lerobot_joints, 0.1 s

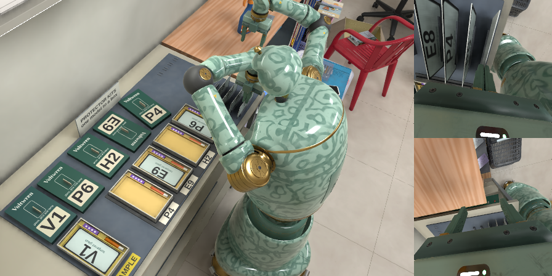R joints 154 81 -107 118 -127 144 -108, 421 -397 973, 0 0 -100, -100 -2 0, 75. L joints 137 -16 -90 100 142 -94 53, 310 -145 900, 3 0 -100, -100 -1 -3, 0. Torso joints 144. Base. Camera 37 846 1898, 24 -58 -78, -86 -50 11
{"right_j1.pos": 154.3, "right_j2.pos": 80.6, "right_j3.pos": -107.1, "right_j4.pos": 117.7, "right_j5.pos": -127.1, "right_j6.pos": 143.7, "right_j7.pos": -108.3, "right_grip.pos": 68, "left_j1.pos": 136.9, "left_j2.pos": -16.2, "left_j3.pos": -89.9, "left_j4.pos": 100.2, "left_j5.pos": 142.2, "left_j6.pos": -94.2, "left_j7.pos": 53.2, "left_grip.pos": 0, "t1.pos": 144.4, "forward.pos": 0.0, "left.pos": 0.0, "turn_left.pos": 0.0}

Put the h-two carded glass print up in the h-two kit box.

{"right_j1.pos": 154.3, "right_j2.pos": 80.6, "right_j3.pos": -107.1, "right_j4.pos": 117.7, "right_j5.pos": -127.1, "right_j6.pos": 143.7, "right_j7.pos": -108.3, "right_grip.pos": 68, "left_j1.pos": 140.3, "left_j2.pos": -15.4, "left_j3.pos": -87.1, "left_j4.pos": 98.0, "left_j5.pos": 147.5, "left_j6.pos": -97.5, "left_j7.pos": 52.4, "left_grip.pos": 0, "t1.pos": 144.5, "forward.pos": 0.0, "left.pos": -0.1, "turn_left.pos": 0.0}
